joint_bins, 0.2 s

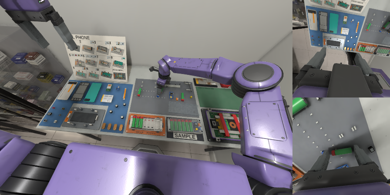R joints 106 12 57 77 92 78 -40, 553 -44 828, 0 0 -100, 95 -30 0, 78. L joints 170 55 41 94 6 -143 84, 406 346 1199, 0 0 -100, 0 -100 0, 94. Torso joints 680. Base. Head 7 58. Camera 119 9 1382, 53 7 -85, 12 -99 0

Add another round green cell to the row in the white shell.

128 128 128 128 128 128 128 211 128 128 128 128 128 128 128 255 128 128 128 128 128 128
